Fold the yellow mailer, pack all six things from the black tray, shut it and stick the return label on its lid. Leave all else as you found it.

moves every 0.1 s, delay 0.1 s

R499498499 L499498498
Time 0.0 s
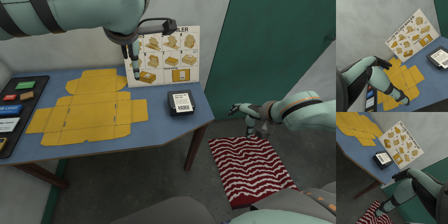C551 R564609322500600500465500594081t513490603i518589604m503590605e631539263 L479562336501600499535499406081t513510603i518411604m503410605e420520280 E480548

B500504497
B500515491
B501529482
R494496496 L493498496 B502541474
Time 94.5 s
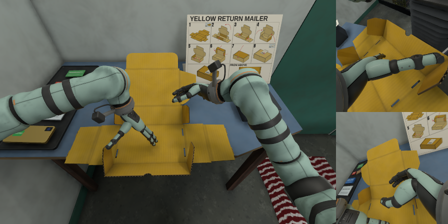C548 R508584340406535493510544589042t513512604i518567606m503566605e584603273 L470611316458590487409458503081t592513555i523380582m504371585e406564287 E500535

R503503507493510511500 L500510499
R503504506495508509500 L499508499
R502506505496506507500 L500506499m499501502
R502509505498505505500 L500504499m499503504
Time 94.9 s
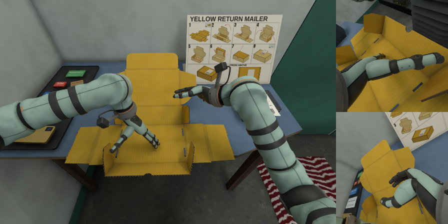C548 R509586344402520503514554583042t513512604i518567606m503566605e582607270 L471615317460591488409459502081t592513555i523380582m504370584e406567287 E500535

R501516506 Lm498504506
R501520506 Lm497506507
R501512503 Lm497505505
Lm496498498
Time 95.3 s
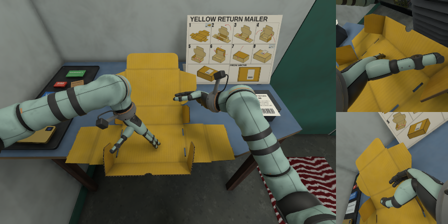C548 R509593346402517506515556582042t513512604i518567606m503566605e580610267 L471615317461591488408461502081t592513555i523380582m504371586e405567287 E500535

Lm495494491
hold
Lm496494491
Lm497495491
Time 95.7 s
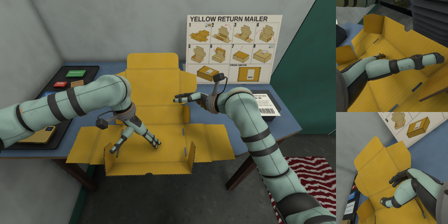C548 R509593346402517506515556582042t513512604i518567606m503566605e580610267 L471616317460591488408460503081t592513555i523380582m502367580e406567287 E500535

R501498499 Lm499496492
R501497499 Lm501499498
Lm504501502
Lm505503506
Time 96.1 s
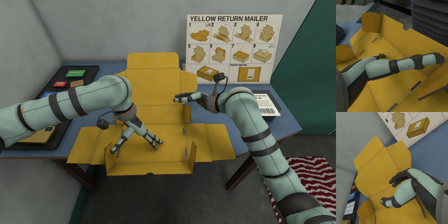C548 R509593346402517506515556582042t513512604i518567606m503566605e580610267 L470616317459590488409459503081t592513555i523380582m502363575e406567287 E500535

Lm506506509
Lm506511514
L498501497m505515518
L496504496m502516519
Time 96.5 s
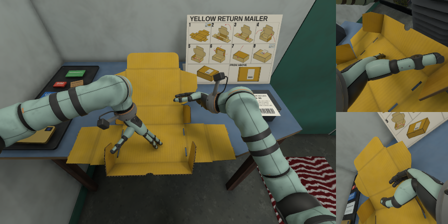C548 R509593346402517506515556582042t513512604i518567606m503566605e580610267 L471616317460591488409460502081t592513555i523380582m507366579e405567287 E500535

L494505495500501502500m499517518
L494505493m496517518
L494505493m495515517
L493505493m495516516
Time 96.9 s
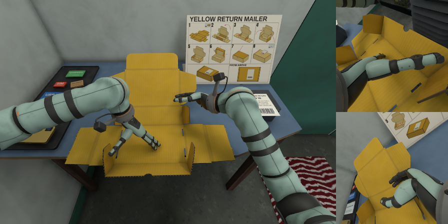C548 R509593346402517506515556582042t513512604i518567606m503566605e580610267 L470616315462592489408462502081t592513555i523380582m502367581e403568285 E500535

L493506494m498515516
L494508495m502514515
L494508497m507514516
L495507498m513515516
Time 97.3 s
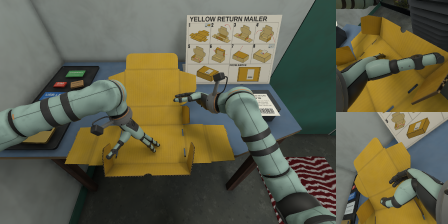C548 R509593347402517506515556582042t513512604i518567606m503566605e580610267 L469617314463592489407463502081t592513555i523380582m498366579e401568284 E500535

Lm517516517
Lm517515516
Lm516513513
Lm508508509
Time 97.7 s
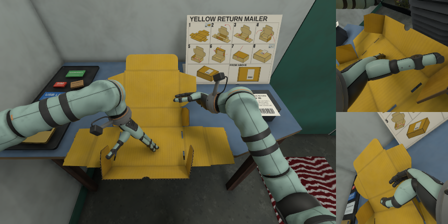C548 R509593346402517506515556582042t513512604i518567606m503566605e580610267 L469616314463592489407463501081t592513555i523380582m512369582e401568284 E500535

R500502496501500500500 Lm500505506
R502510490504500501500e497513485 L498506498m492502504
R502512483508499501500e497518475 Lm485501502
R501507476511498502500 Lm482500500
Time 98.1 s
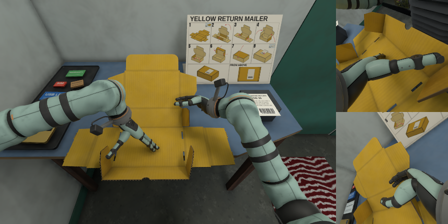C548 R510596342401516507514550585042t513512604i518567606m503566605e580614261 L469617314463592488407463502081t592513555i523380582m509366579e402568284 E500535

R500501473513496503500 L499505500m482502501
R499500472513494503500 L500505501m482504503
R497503473511494503500 Lm483505505
R497505474507494503500 Lm483506506
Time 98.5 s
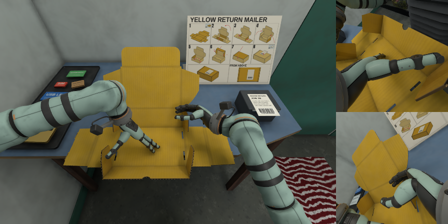C547 R509597331401511503506533594042t513512604i518567606m505567605e581620249 L469617315463592489407463504081t592513555i523380582m503365577e402569285 E500535

R497507477502494503500 Lm485507507
R498508481496495502500 Lm486509509
R499508486493496501500m498501500 Lm489510511
R500506494494497501500 Lm491513515
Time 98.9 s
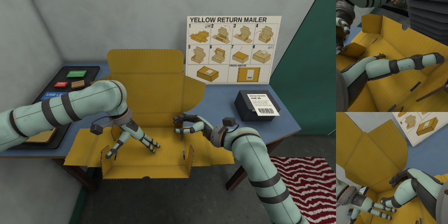C547 R508599322400509496499533594041t513512604i518567606m505564605e584622244 L469617315463592490407463504081t592513555i523380582m501365578e402569286 E500535

Rm497504501 Lm494517518
Lm495517518
Rm497505500 Lm497517518
Rm497506500 L497501501m497517518
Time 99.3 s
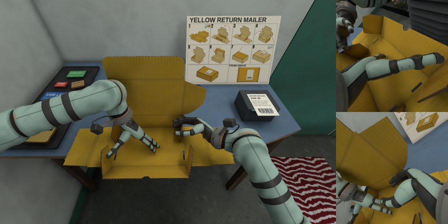C547 R508599321400508495498534594041t513512604i518567606m505564606e584622244 L469617315463592489407464504081t592513555i523380582m503367581e402569286 E500535

R500504502 L497489501m497518518
Rm496507500 L497478500499499506500m497515515
Rm496508500 L498475497500499502500m499504504
Rm495509500 L500477493501499497500m502493493
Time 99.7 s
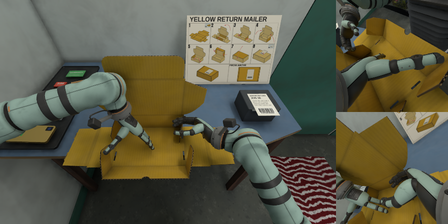C548 R508599321401509495498534594040t513512604i518567606m505563605e584622243 L468609314461591489408461503081t592513555i523380582m501382597e401563286 E500535

Rm495510499 L500481488501499491500m503491491
Rm495510499 L500485484501500486500m502493492e480508483
Rm494509499 L500489481502500484500m501495495
Rm494509500 L501493480502499483500m501497497
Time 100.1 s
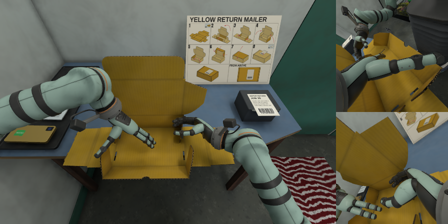C547 R508599321401509495498534594041t513512604i518567606m504565605e584622243 L469602308479597492402479501081t592513555i523380582m503372587e393565279 E500535

R501506502m494509500 L503497479502498484500
Rm494509500 L506500478502498485500
R501506502497500501500 L508504477502497486500
Rm494509499 L510509475502496487500
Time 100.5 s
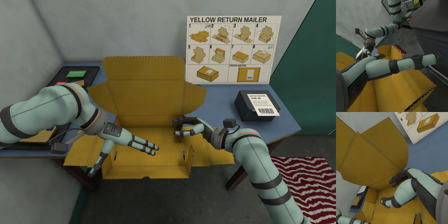C547 R508598321401509495498534594042t513512604i518567606m504566605e584622243 L472603298502600496400502497081t592513555i523380582m504371586e385571268 E500535

L512513472502495486500
Rm494510499 L514515469503495485500
L515515468503495485500
L516517470503495486500e499537460
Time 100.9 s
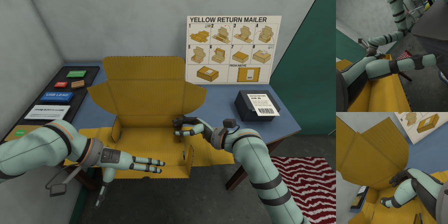C547 R508598321401509495498533594042t513512604i518567606m504567605e584622244 L478609285524597502404524490081t592513555i523380582m504371586e381583254 E500535

L517521473503495486500e505542456
L518525477502495486500
Rm494509500 L520530481502494486500
L521533489502494488500
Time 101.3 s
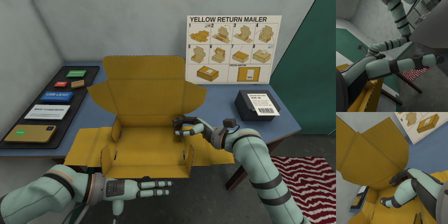C547 R508598321401509495498533594042t513512604i518567606m503567605e584622244 L487620274544589509412545483081t592513555i523380582m504371586e385601233 E500535

L521531501502495490500
L518522512502495493500
L510504518500497499500
L502489520499499504500
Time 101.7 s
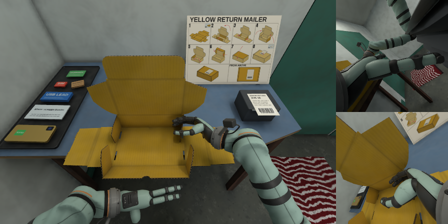C547 R508598321401509495498533594042t513512604i518567606m503568605e584622244 L494629278552584514418554479081t592513555i523380582m504371586e393610229 E500535

Rm494507500 L498482520498500509500
L496480519497501512500
L496481518497501513500m499500500e501487540
Rm494506499 L496485518497501513500m498500499e502484540
